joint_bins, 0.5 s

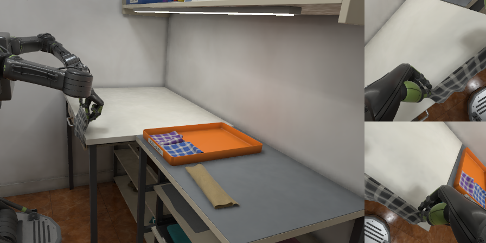R joints 80 32 -90 119 57 -87 85, 404 -63 872, -25 -2 -97, 97 5 -25, 0, tips 15 40 124, 24 50 126, 4 48 126, -10 43 56, -22 42 51. L joints 94 52 -107 125 62 -70 75, 402 167 872, -26 0 -97, -96 9 26, 0, tips 14 -40 125, 23 -52 126, 2 -49 125, -10 -43 56, -22 -41 51. Torso joints 386. Base. Camera 190 -1460 1318, 42 86 -30, 91 -41 7

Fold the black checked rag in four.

123 109 128 46 145 159 71 0 128 128 128 128 128 128 128 128 128 128 128 128 128 128 128 114 93 132 41 162 147 73 0 128 128 128 128 128 128 128 128 128 128 128 128 128 128 128 128 128 128 128
